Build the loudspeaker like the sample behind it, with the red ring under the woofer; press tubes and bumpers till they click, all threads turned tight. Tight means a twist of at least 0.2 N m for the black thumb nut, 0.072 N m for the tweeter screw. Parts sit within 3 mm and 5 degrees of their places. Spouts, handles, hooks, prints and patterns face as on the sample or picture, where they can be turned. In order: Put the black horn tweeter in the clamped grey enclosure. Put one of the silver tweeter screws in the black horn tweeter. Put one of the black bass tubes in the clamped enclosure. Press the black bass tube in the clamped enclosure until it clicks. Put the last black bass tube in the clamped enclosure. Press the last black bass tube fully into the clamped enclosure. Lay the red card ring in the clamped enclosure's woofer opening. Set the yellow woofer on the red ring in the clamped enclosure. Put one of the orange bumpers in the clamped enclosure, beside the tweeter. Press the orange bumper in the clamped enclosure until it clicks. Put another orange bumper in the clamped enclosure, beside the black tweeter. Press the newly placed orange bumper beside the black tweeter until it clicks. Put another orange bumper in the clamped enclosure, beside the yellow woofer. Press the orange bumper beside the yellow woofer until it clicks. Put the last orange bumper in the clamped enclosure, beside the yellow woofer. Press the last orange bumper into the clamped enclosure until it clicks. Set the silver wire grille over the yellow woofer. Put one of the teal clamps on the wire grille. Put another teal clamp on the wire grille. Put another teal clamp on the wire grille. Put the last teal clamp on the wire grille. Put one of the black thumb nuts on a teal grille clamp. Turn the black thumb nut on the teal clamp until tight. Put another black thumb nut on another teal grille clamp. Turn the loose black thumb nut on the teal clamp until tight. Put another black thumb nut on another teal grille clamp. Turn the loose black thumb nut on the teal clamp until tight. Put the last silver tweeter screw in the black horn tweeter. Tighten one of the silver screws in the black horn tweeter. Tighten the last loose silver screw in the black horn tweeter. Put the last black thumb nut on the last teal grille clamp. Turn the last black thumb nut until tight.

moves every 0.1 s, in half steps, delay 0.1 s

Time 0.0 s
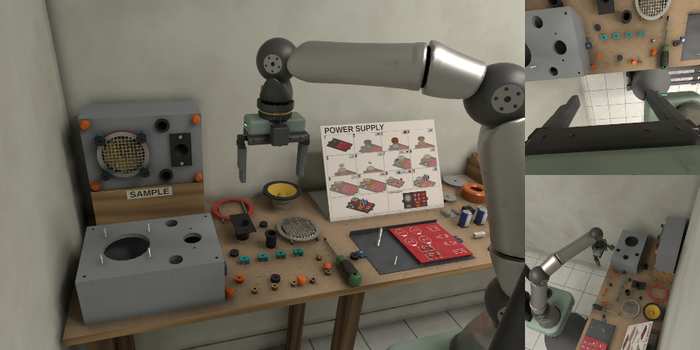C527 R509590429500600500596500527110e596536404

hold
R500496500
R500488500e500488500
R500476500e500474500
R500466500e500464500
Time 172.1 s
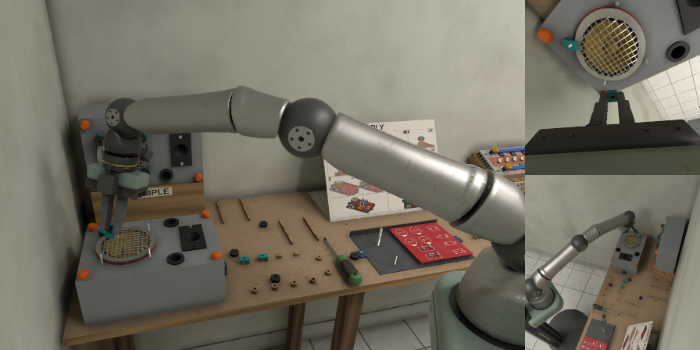C527 R426619416482594472595509470015e522555404

R473528489489530500500
R482532492492522500500
R487532495494512500500
R493530496
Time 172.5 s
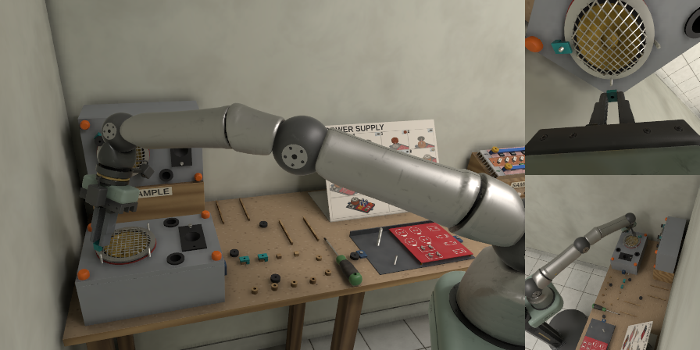C527 R421625414478592469588505454015e520563404

R499524499
R500512500
R500504500500502500500
R500500500
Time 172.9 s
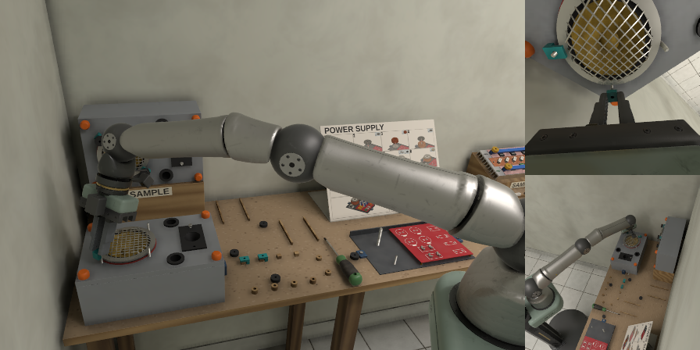C527 R421629414478592469588505453015e520564404

hold
hold
R500502500
R499504499
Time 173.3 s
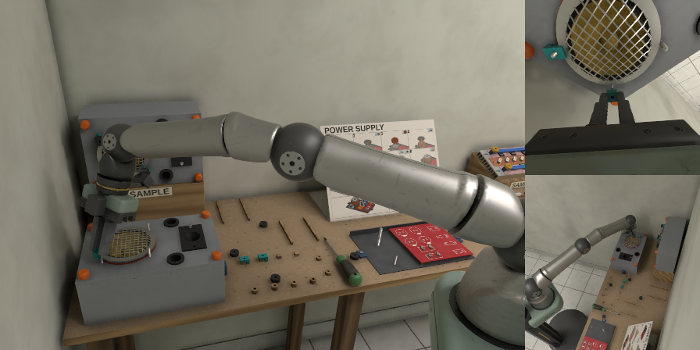C527 R421629414478592469588505452015e520564404

R499510499
R500516500
R500516500
R500516500
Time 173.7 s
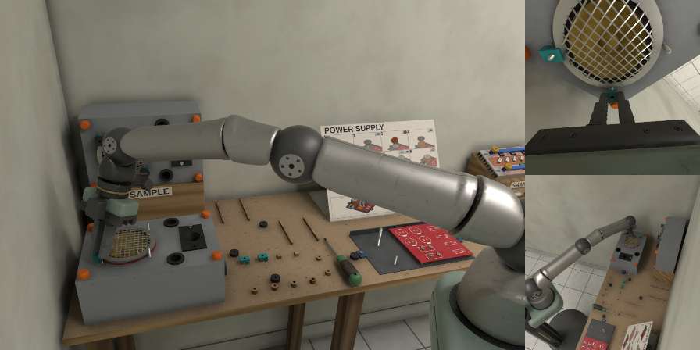C527 R421632414478592469588505453015e519566404

R500508500
hold
hold
R500500500500500500510
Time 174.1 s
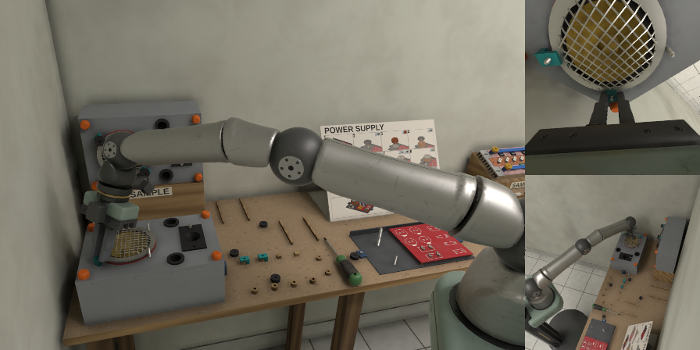C527 R421633414478592469588505453015e519566404

R500500500500500500506
hold
hold
R500498500
R501486501500502500500
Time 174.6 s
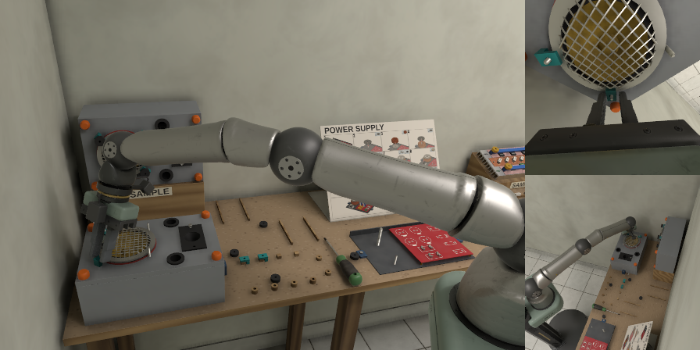C527 R421633414478592469588505453021e519566404

R506470503501504499500
R526456514502514493500
R550450527503524489500
R575456542503526489500
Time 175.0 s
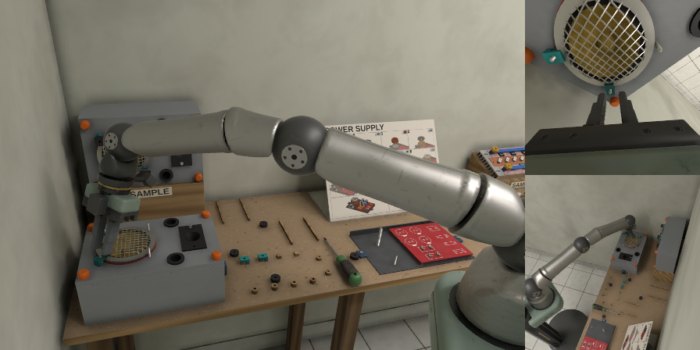C527 R425626416479593471584503446021e523551403

R590474547503526489500
R596492550505524490500
R596502550505520490503
R597508552503520492500
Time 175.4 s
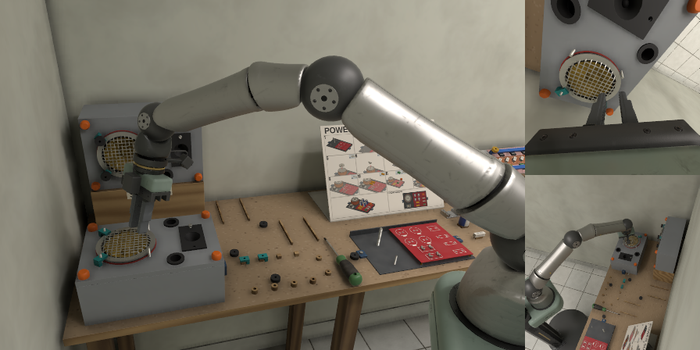C527 R445621426480596478572499431022e534530403

R594514551503520492500
R593520550503518492500
R592526549503516494500
R592530549503518494500
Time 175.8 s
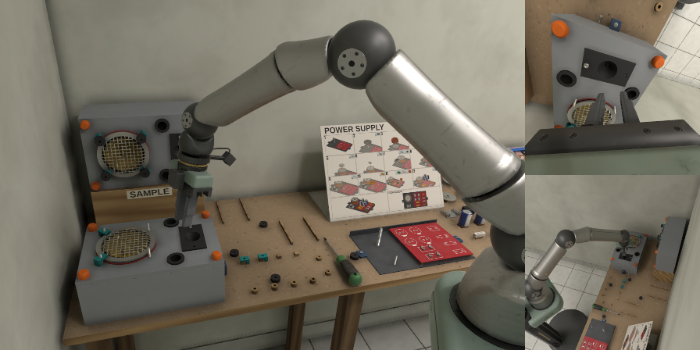C527 R466624437483597483561497421024e543521405

R590534547504518493500
R586542545504518493500
R586548545504520493500
R582552547503520494500
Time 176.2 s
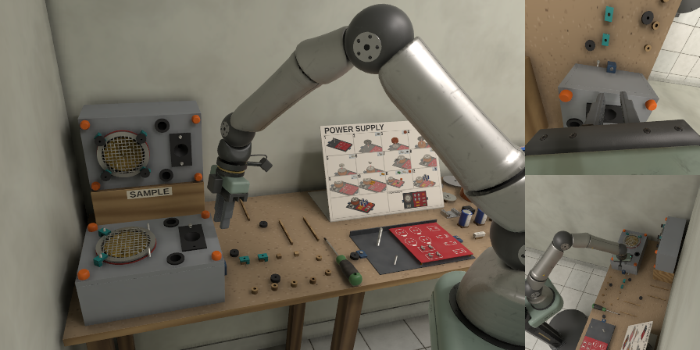C527 R486633448485598488549497413024e547518409

R576558541504520496500
R568568535506522495500
R556574527506522495500
R536570521504516496500
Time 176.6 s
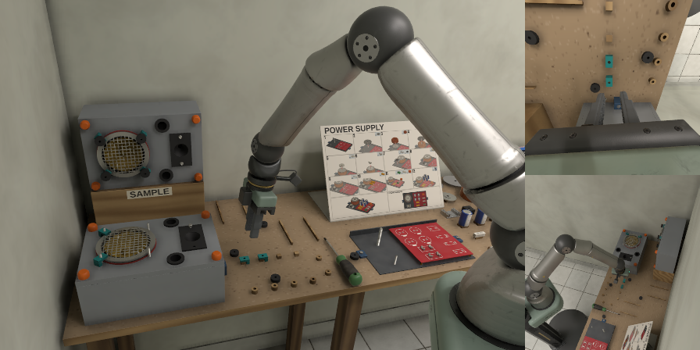C527 R501645456487599493535499406024e548520413

R521558511503510497500
R510542505
R501526501500502500500
R500512500e502506511
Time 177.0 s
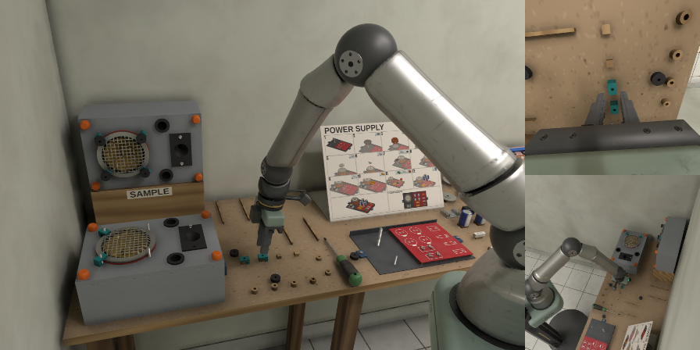C527 R507658459488599497527500404024e545526418

hold
hold
hold
R500510500500498500500
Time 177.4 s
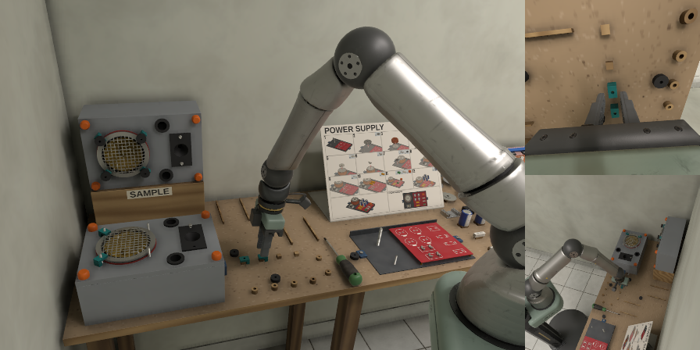C527 R507660459488599497527500404024e545527419

R500520500
R500522500500498500500
R499516499
R499508499
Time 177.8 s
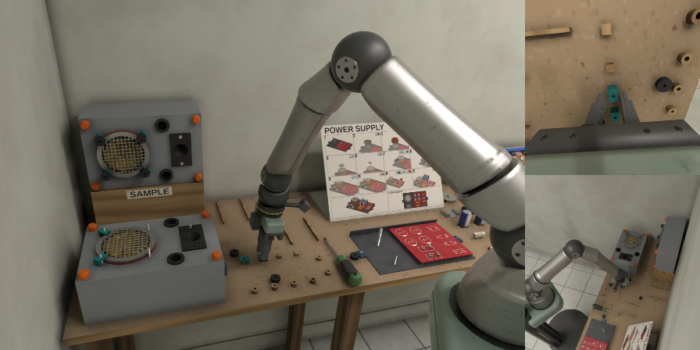C527 R507663459488599496528500404024e544530421

hold
hold
R501500499500500500476
hold
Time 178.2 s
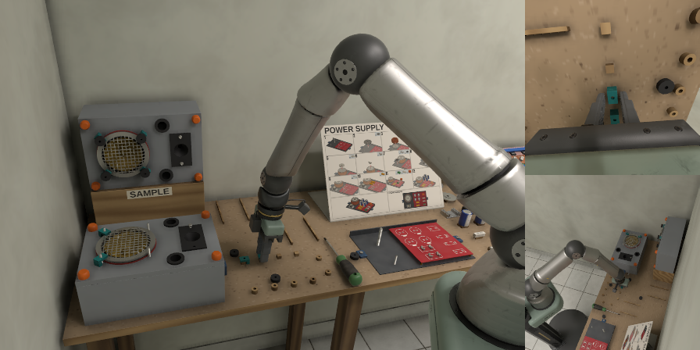C527 R507664458488599496528500404019e544530421

R500500500
hold
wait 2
R500488500
R497470500500498500500
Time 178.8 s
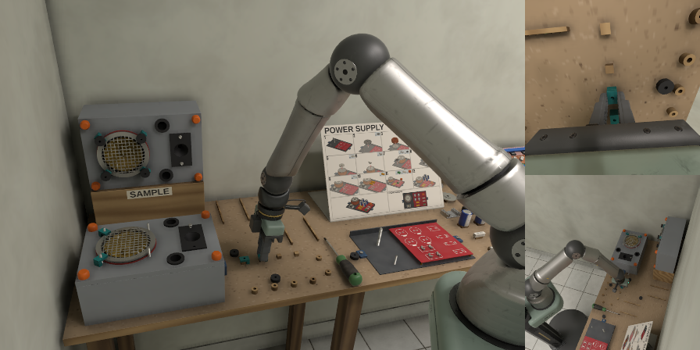C527 R507664458488599496528500404015e544529421

R490446498500492500500
R479428495501484499500
R462420492501480499500
R447422490499476499500
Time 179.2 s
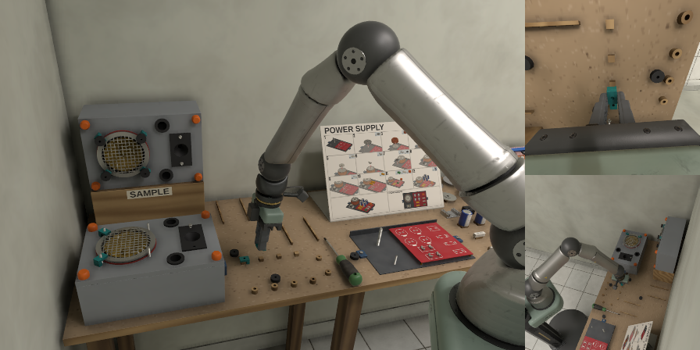C527 R503650458489599496536501407015e546522414

R435430489499476499500
R428436485500478500500
R420444482500478500500
R417450482500478500500
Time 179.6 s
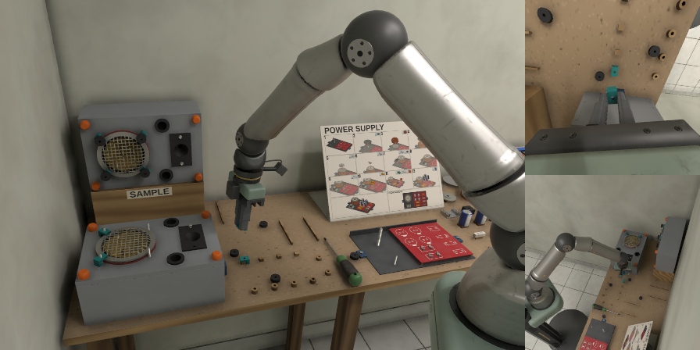C527 R490637455490599494550500414015e545520409

R416458483500480500500
R412460481500480500500
R409468481500478500500
R404474480500478503500
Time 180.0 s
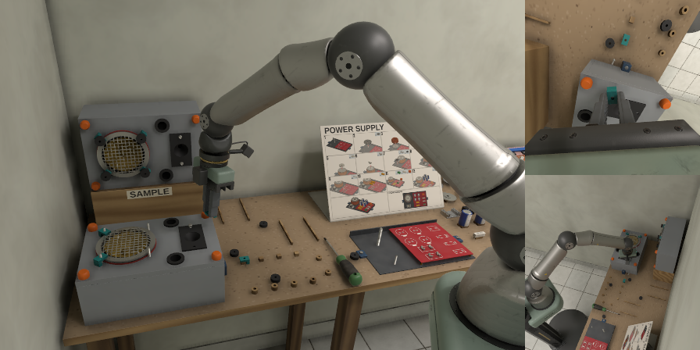C527 R471626451492599493564499423015e539525407

R406482481500476503500
R406490481500474500500
R412504481500472500500
R424514483500472503500
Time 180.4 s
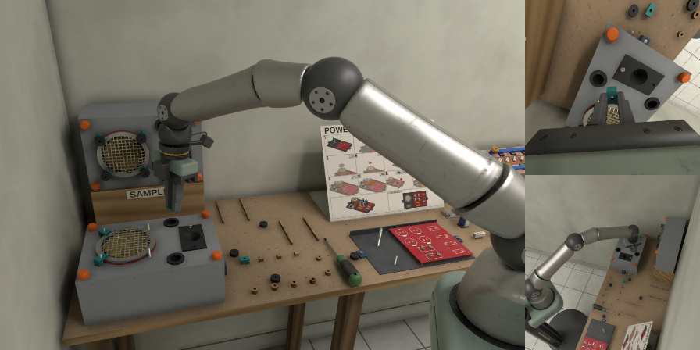C527 R448622446494599491579499439015e527547409

R449522490500478503500
R470528495499484501500
R485524498499492501500
R494520500
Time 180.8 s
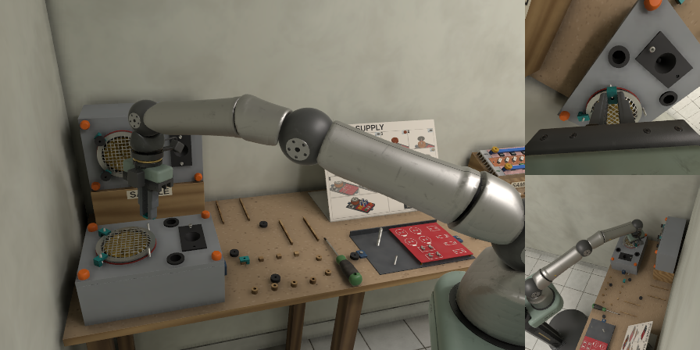C527 R438626444495599490587499451015e523562411

hold
hold
hold
R499506501
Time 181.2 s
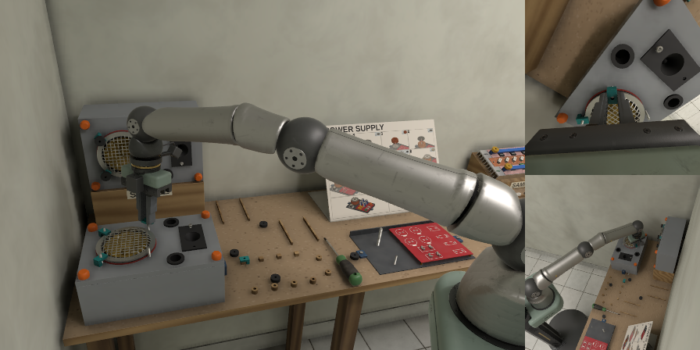C527 R438629444494599489588500452015e523564412

R499512501
R501516501
R500516500
R500516500
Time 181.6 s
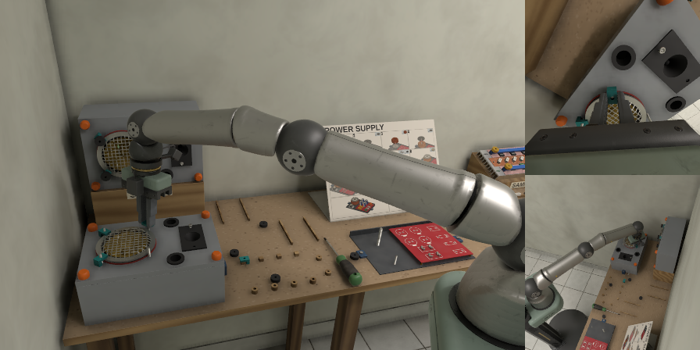C527 R438632444494599489587500452015e522566412

R500512500
R500504500
hold
hold
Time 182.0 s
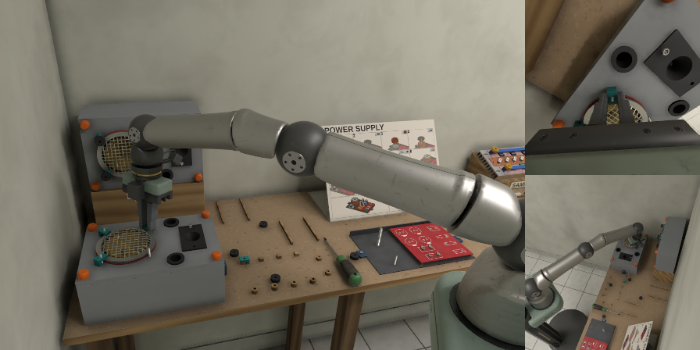C527 R438634444494599489588500452015e522566412

hold
R500500500500500500510
R500500500500500500508
hold
hold
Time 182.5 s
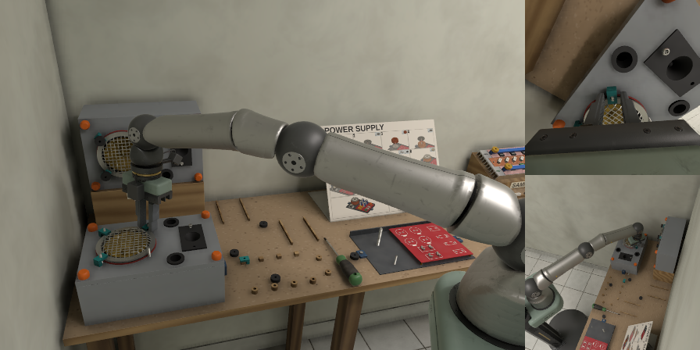C527 R438634444494599489587500452023e522566412

R500492500500498500500
R501480501
R504472502501490501500
R507470502503476503500
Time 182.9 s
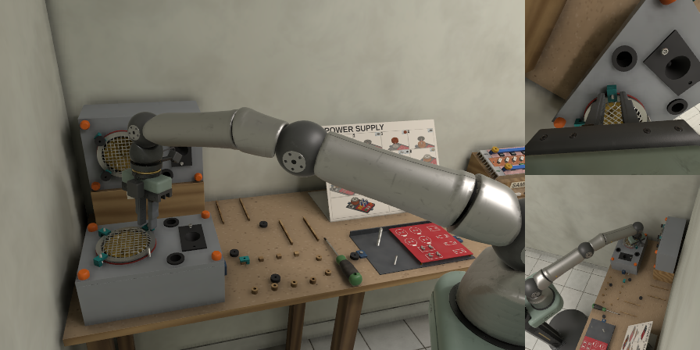C527 R438631445494599489588500453023e523563412

R511470500503468503500
R515472502504464502500
R520476504504464502500
R523478504503464503500
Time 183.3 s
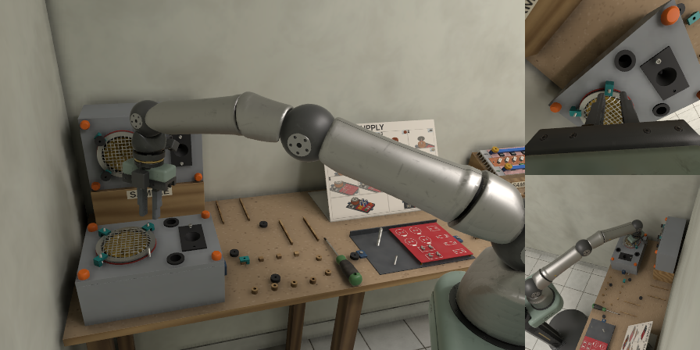C527 R440625445495599491596503473023e524557411

R525480507503462503500
R528482507504462502500
R532488505504464502500
R535490505504464502500
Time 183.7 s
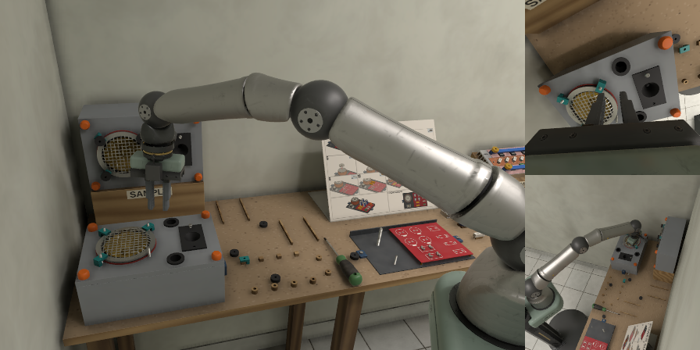C527 R447620446495600492600505506023e529543410

R537492507503464500500
R538494508503464500500
R539498510501462501500
R541500509503462503500
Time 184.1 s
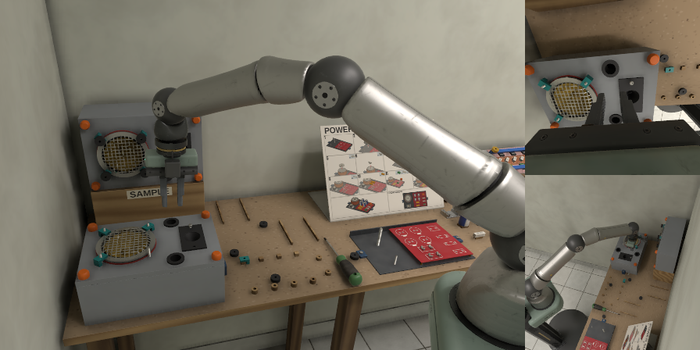C527 R454619447496600493595506530023e533536411

R542504507504464502500
R544506509503464500500
R542510510503464500500
R544512509503464500500
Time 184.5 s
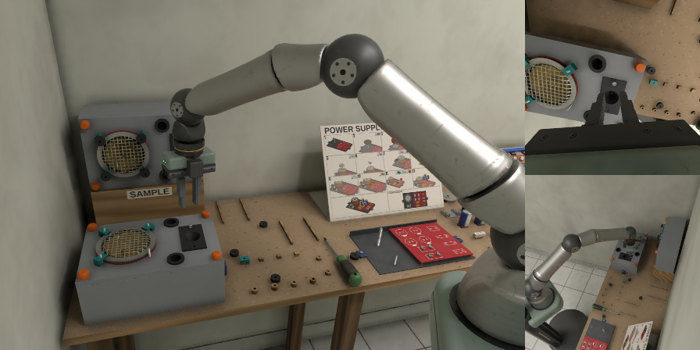C527 R465620450497600495580506560023e541527413

R544514506503462500500
R542518510503462500500
R542522510503464500500
R542524507501464501500
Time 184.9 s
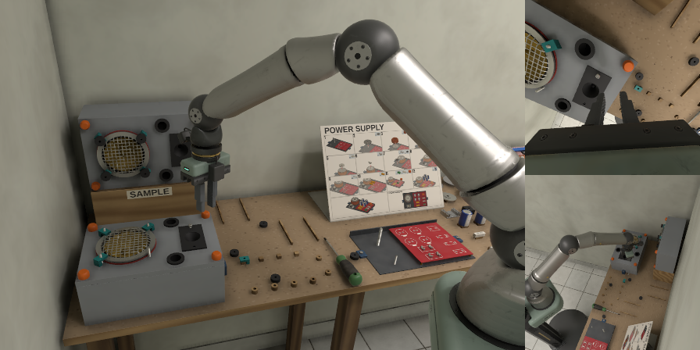C527 R473623451498600496562505578023e545523414

R539526507500464500500
R538530508501464499500
R537534507503464500500
R537536507503462500500
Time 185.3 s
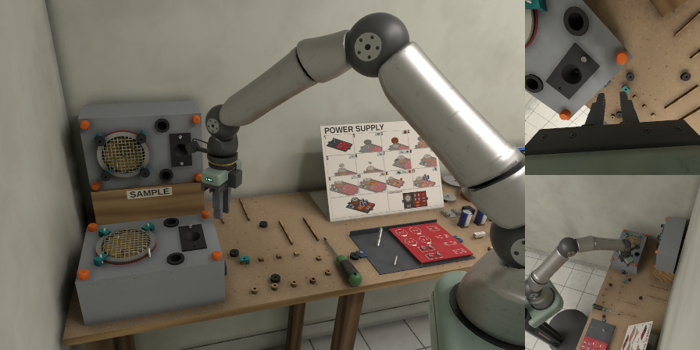C527 R483630453498600497534504594023e550521418

R532538508503462500500
R528542507503464500500
R527544505501464499500
R525548504501462499500
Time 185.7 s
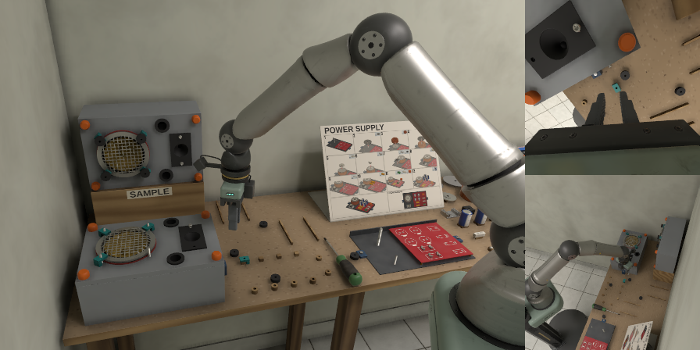C527 R489638454499600498509502600023e551522422

R520550504503464500500
R515552502503466500500
R511552503501472499500
R508552503500484500500
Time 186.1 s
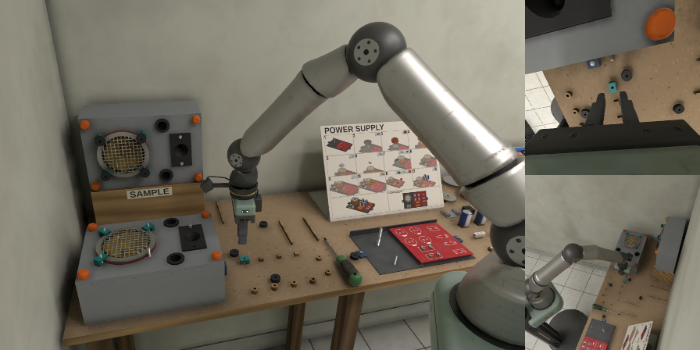C527 R494651455500600500478500598023e550528427

R504544502500494500500
R503532500
R500518500
R500506500
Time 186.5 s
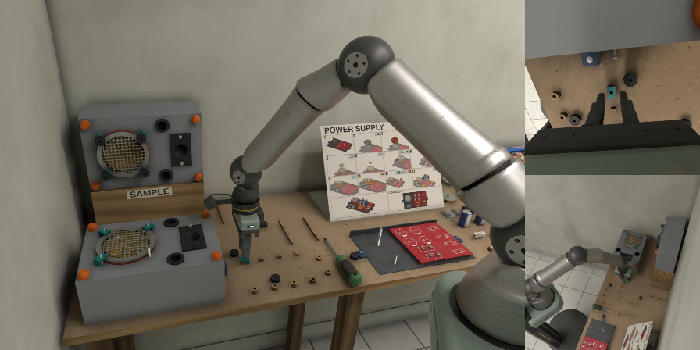C527 R495659456500600500473500596023e548532429

hold
hold
R499510499500498500500
R500520497
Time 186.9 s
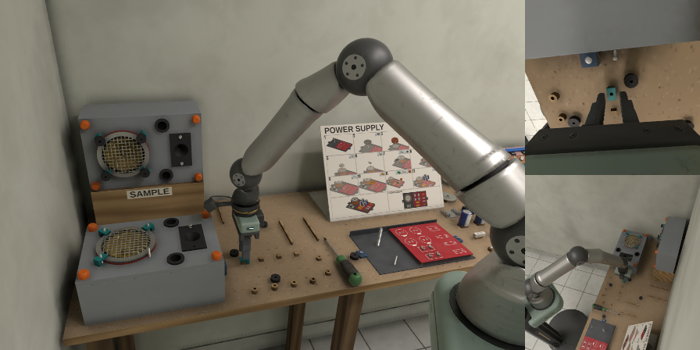C527 R495660456500600500473500596023e548533429

R501522499
R500516500
hold
R500502500
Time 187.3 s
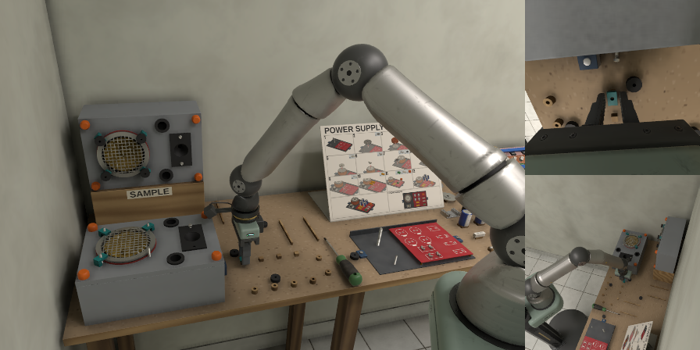C527 R495664455500600500473500596023e547535430

R500500500500498500477
hold
hold
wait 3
R500486500
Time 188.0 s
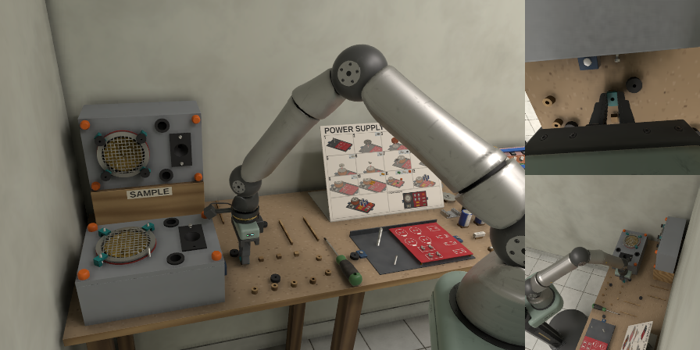C527 R495664455500600500472500596015e547535430

R500466500500502500500
R497438497500506500500
R492416494500510500500
R481404485500516500500e524450473
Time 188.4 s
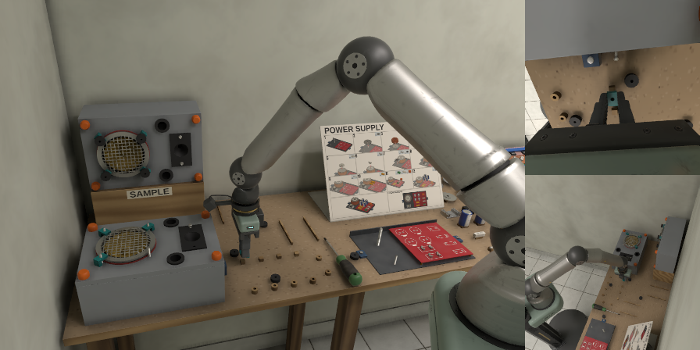C527 R495654455500600500475500597015e550527427

R468406478500522500500
R453414470500524500500
R441424460500526500500
R431436452499526499500
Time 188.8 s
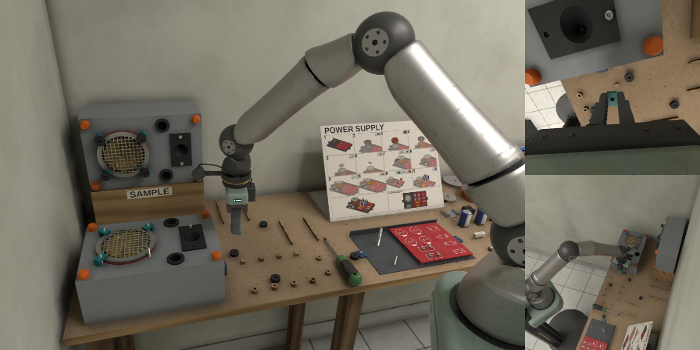C527 R486634449500600500492500600015e551520418

R425448449500528500500
R420462446500528500500
R414472443500528500500
R413486442500528500500
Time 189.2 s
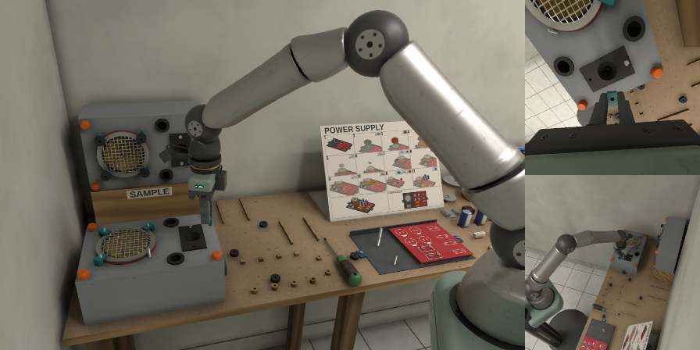C527 R471624439500600500511500599015e545521411

R414496443500530500500
R420508446500532500500
R429520454501532501500
R452526466500526503500
